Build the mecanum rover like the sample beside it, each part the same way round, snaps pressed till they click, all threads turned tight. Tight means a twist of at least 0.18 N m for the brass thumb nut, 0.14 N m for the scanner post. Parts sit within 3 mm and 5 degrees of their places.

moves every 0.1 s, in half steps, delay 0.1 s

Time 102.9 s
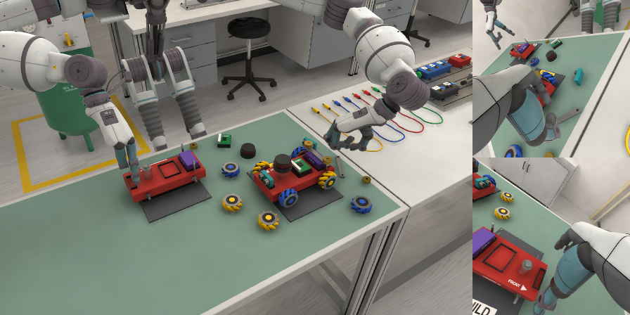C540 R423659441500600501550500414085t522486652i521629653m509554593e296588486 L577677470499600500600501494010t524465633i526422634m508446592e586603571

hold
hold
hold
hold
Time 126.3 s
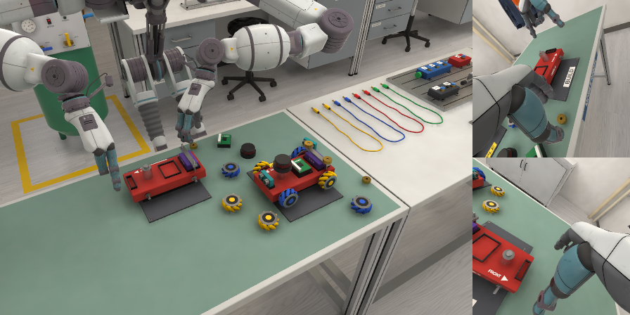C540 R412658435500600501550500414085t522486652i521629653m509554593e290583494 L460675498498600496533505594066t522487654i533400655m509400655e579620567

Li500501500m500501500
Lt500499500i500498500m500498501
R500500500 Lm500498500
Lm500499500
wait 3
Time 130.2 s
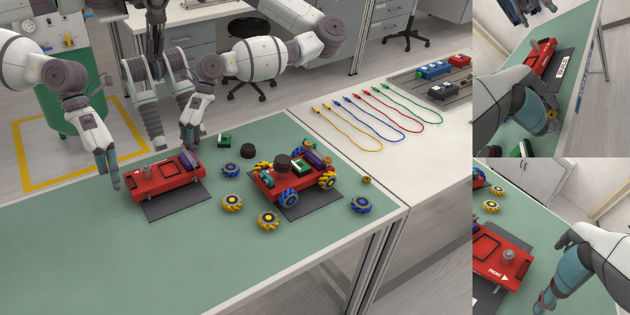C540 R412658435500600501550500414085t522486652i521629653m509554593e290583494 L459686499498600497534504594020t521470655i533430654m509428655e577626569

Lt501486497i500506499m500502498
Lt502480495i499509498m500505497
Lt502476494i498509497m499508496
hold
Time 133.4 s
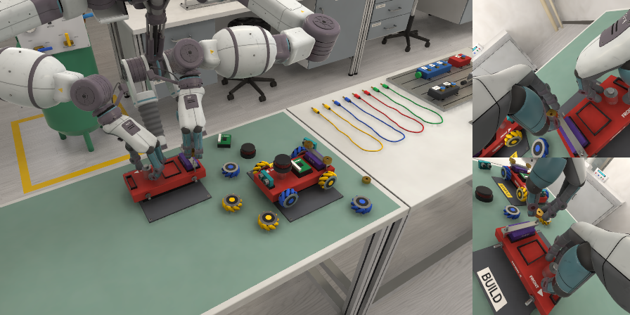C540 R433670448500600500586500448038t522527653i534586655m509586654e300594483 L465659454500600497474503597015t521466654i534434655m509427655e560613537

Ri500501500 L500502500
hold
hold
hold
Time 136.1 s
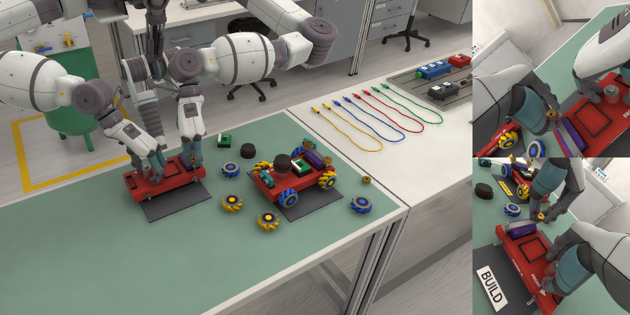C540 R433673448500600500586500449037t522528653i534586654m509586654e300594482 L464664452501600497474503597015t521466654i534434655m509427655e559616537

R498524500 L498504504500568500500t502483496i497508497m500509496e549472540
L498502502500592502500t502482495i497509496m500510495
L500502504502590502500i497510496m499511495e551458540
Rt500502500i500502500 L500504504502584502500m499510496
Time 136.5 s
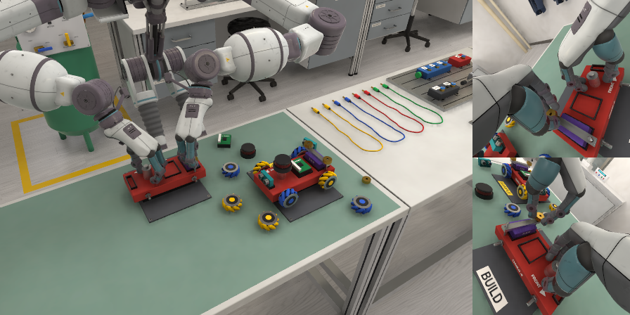C540 R434673448500600500586500448037t521528653i533585654m509586654e300594482 L464664453500600497530503595014t521465654i533433655m509426655e568609544

L500502502502576502500m499510496e528446513
L502502502502568504500m500511495e516442500
Ri501502501 L502502500502564504500
L502502500502564502500
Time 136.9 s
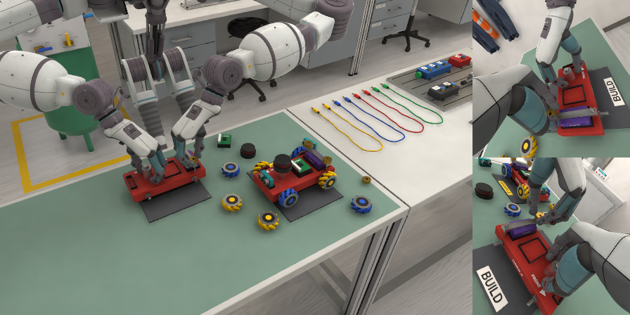C540 R434673448500600500586500449037t521528653i533586654m509587654e301594482 L464664454499600498574503567014t521465654i533434654m509427655e571599545

Rt500505500i500501501m500499500 L502502500502564502500
Rt501511498i500497499m500496499 L502502500502564502500e483504479
Rt501515497i499495499m500493498 L502502500500566500500
Rt501512498i500495499m500496499 L504502500500574500500e463518463
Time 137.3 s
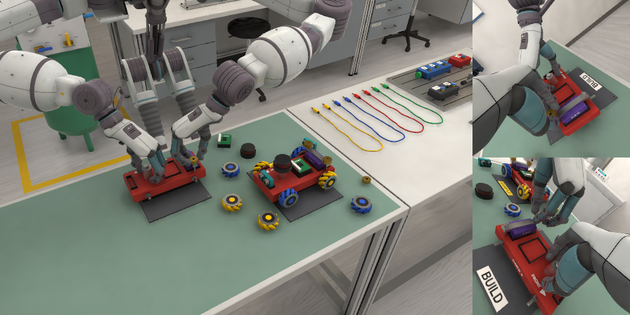C540 R433673448500600501586500448031t521532652i533585654m509583653e300594482 L464664454497600498597503525014t521466654i533434654m509427655e568600541

Rt501506499i500498500m500499500 L504502500502582500500
Rt500501501 L504502500502590498500
Rt500500501i500500501m500502501 L504502498500600498500e422502430
Rt500498501 L504502498500606498500
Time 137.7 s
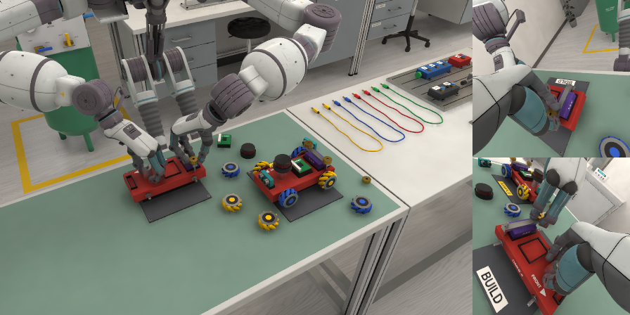C540 R434673448500600500586500448026t522536652i533584654m509582653e300594482 L465664455496600500592503460014t521466654i533435654m509427655e555604529

Ri500501501m500502501 L506500496502608496500e406478423
R496522500t500497500 L504500496502608496500
L504500494500608496500e412454435
Rt500497501 L504500494500584496500e433438452
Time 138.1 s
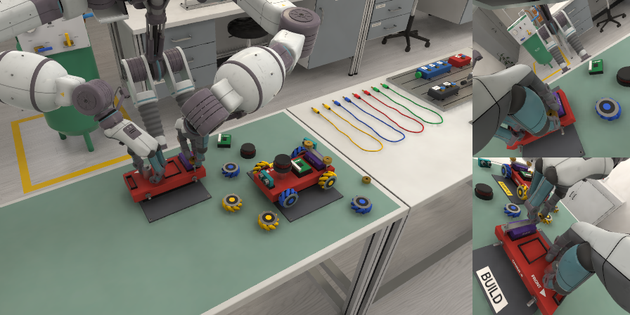C540 R434673448501600500586499449027t522535652i533583654m509583654e300594482 L466664455496600502535503406014t522466654i533435654m509428654e537599515

Rt500497501 L502500496500542496500
L502500496500512496500
Ri500502500m500501500
hold
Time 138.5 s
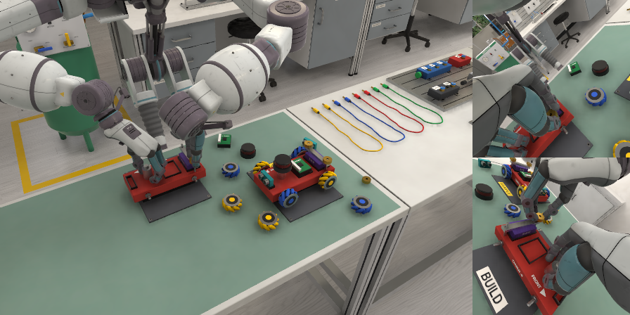C540 R434673448501600500586499449027t522535652i533583654m509583654e300594482 L466664455498600503517504401014t522466654i533435654m509428654e532594512

L500500498498496498500t500490498i499504498m500505498
L500500498498492498500t500501500i500501500m500501500
L500502494500466500500i500499500m500499500e520504511
L498504490504428502500
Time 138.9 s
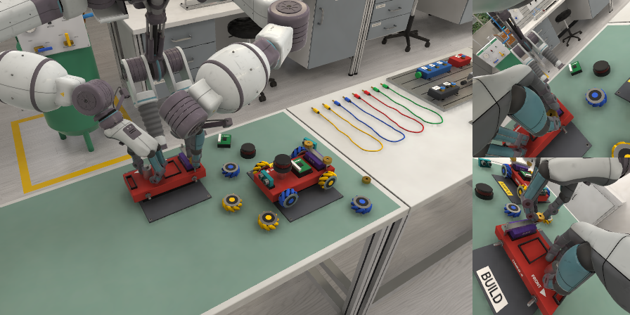C540 R434673448501600500586500449028t522536652i533584654m509584654e300594482 L466664455499600502528502404017t522468654i534433655m509426655e534595513

L498506490504402502500t500501500i499499500m500500499e571524544
L500506494502392502500i499500499m500500499e590518561
Rt500496501 L502502494500390502500t500505500i499497499m500496499
L502502496498390502500t500506499i500487499m500491499e601504583
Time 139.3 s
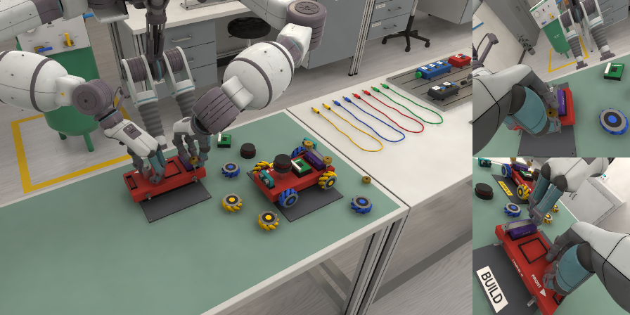C540 R434673448501600500586500449028t522535652i533584654m509584654e300594482 L465664454498600503586503449023t522469654i534429655m509423655e551598524

L502504496498396504500t500506500i500481499m499488499e592490579
L500500496498406504500t500502500i499482498m500491500
L500502500498414504500t500499500i500493500m500497500e560466556
L498500500498428504500t500497500i500501501
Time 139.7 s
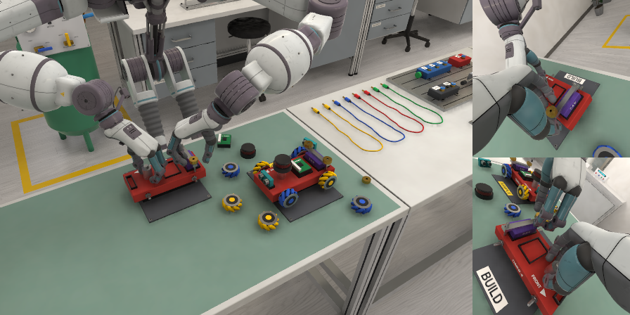C540 R434673448501600500586500449028t522535652i533584654m509584654e300594482 L465665454497600500598503517042t521474654i533410653m509412654e567593538

L500500500498442504500t500497499i501504501m500502500
L500502498498450502500t500497500e516434512
L498502498500452500500
L498500498500452500500e504448504
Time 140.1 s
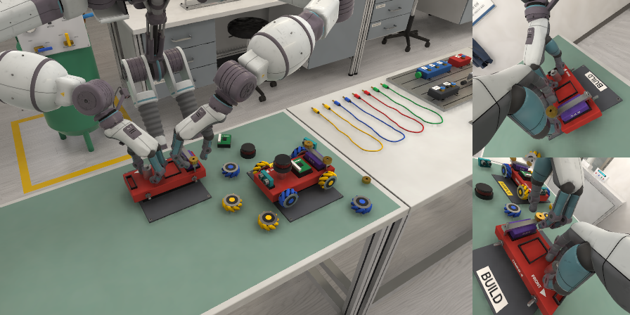C540 R434673448500600500586500449028t522535652i533583654m509584654e300594482 L465664454497600498584504555036t522470653i534414654m509414654e570580541

L498504500500452502500e510496512
L500504500498452502500
L500504500500452500500
L498500498500448498500
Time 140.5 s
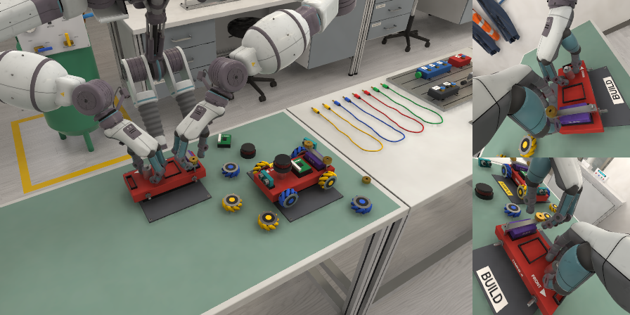C540 R434673448500600500586500449028t522535652i533583654m509584654e300594482 L465665454497600497559505581035t522470653i534414654m509414654e572581543

L498502496500436498500
L498502496498426500500
L498502496498416500500e469552469
L498502496500404498500
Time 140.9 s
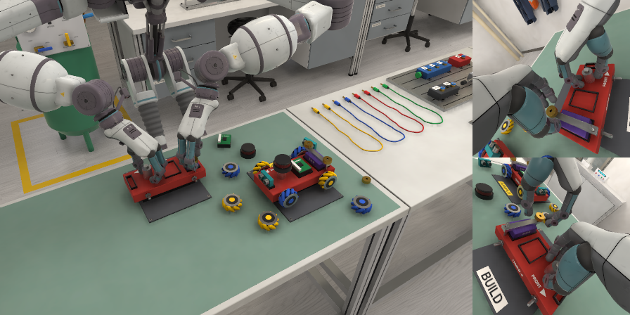C540 R434673448500600500586500449028t522535652i533583654m509584654e300594482 L465665454498600495510505599035t522470653i534414654m509414654e569592540

L496502496502394498500e426542430
L496502496502392496500
L496502498500412494500e418534435
L496504500502454494500
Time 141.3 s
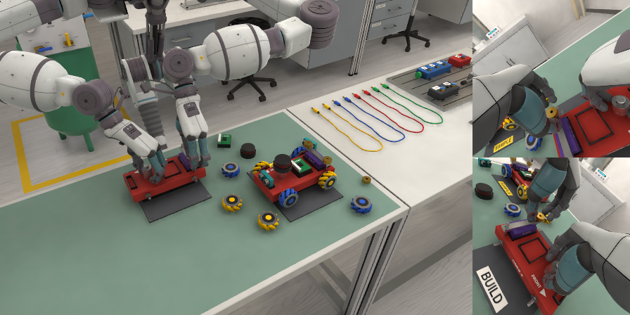C540 R434673448501600500586500449028t522535652i533584654m509584654e300594482 L465665454501600495441504580035t522470653i534414654m509414654e553602527

L500500500502486496500
hold
hold
hold
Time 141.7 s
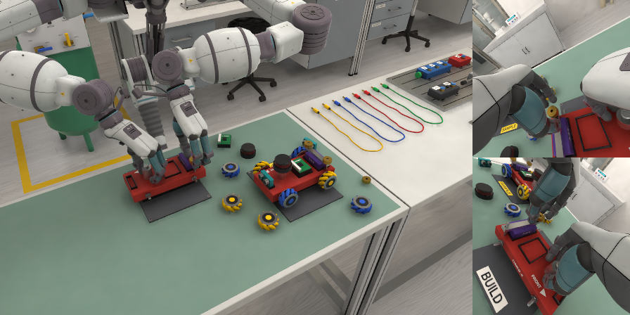C540 R434673448500600500586500449028t522535652i533583654m509584654e300594482 L465664454502600496436505577035t522470653i534414654m509414654e551602525

L498504496
L500506494
hold
hold
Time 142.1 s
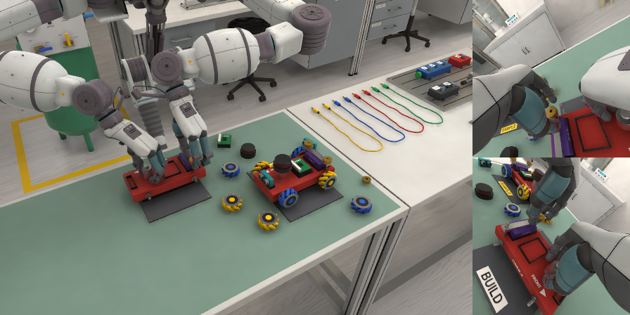C540 R434673448501600500586500449028t522535652i533583654m509584654e300594482 L465665453503600496436505577035t522470653i534414654m509414654e551602525

hold
Lt500497500i500502500m500502500
Lt500494500i500506500m500505500
L500502496500502500500t500491500i500509500m500509500
Li500510500m500510500
L500502498t500496499i499501500m500501500
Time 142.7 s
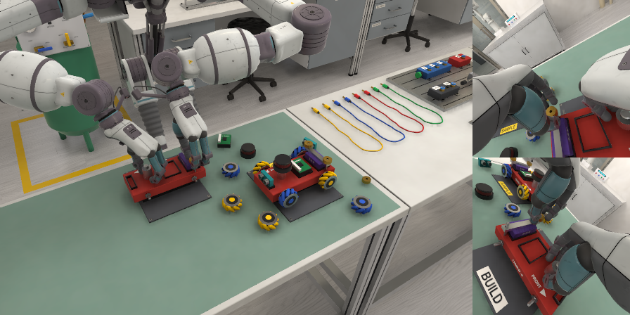C540 R434673448501600500586500449028t522535652i533584654m509584654e300594482 L465665453503600496437505577021t522464654i534422655m509422654e551602525

L500502498500508500500t500492497i499500499m500500499
L500504498500544500500t501487496i499501499m500502498e541478527
L502502496500584500500t501487496i499504498
L506500498500604502500t501487497i500505499m500506498e584456571
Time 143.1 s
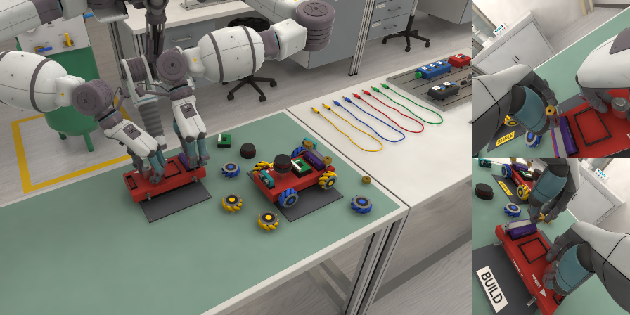C540 R434673448501600500586500449028t522536652i533584654m509584654e300594482 L464665454502600496464505593017t523460652i533423654m509422654e558598530

L506502496500608502500t499487497
L504502496500598502500e560454558
L504502496500586504500i499504499
L502502494500576504500e525442523
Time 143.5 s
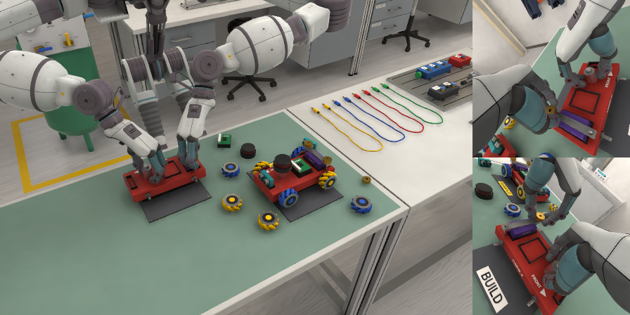C540 R434673448501600500586500448028t522535652i533584654m509584654e300594482 L465665454500600496534504594016t523460653i534424654m509422654e570588541

L502502494500564504500e508434504
L502502494500552504500e496432494
L500502494500546502500
L500502494500544502500
